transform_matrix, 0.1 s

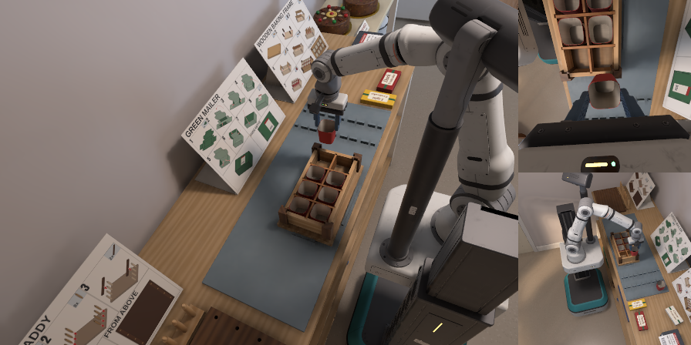R 209 453 203, 0 0 -100, -2 100 0, 55. Base. Camera -560 184 1033, 49 37 -79, 43 -89 -15
matrix: -1.000 -0.017 0.002 0.209 -0.017 1.000 0.004 0.453 -0.002 0.004 -1.000 0.203; gripper: 0.055
base: 0.000 0.000 0.000

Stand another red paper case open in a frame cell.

matrix: -1.000 0.011 -0.005 0.170 0.011 1.000 0.006 0.451 0.005 0.006 -1.000 0.203; gripper: 0.052
